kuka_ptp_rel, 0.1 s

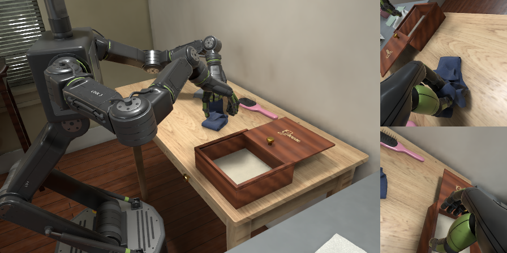R joints 86 59 -79 120 -118 76 -124, 484 -211 167, -1 1 -100, 99 11 0, 60, tips 15 9 125, 21 84 125, 4 84 126, -13 85 122, -27 87 109. L joints 60 18 -41 69 78 -94 -59, 536 82 76, 0 5 -100, 11 99 5, 3, tips 15 -37 125, 21 -55 126, 4 -55 125, -13 -48 122, -28 -49 109. Torso joints 354. Base. Camera 252 -1089 647, 13 85 -51, 98 -18 -6

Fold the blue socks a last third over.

R: GRIP(59.8)
L: PTP_REL {A1 1.06, A2 -2.26, A3 -1.15, A4 -1.00, A5 -0.76, A6 -0.28, A7 0.20}
L: GRIP(0.0)
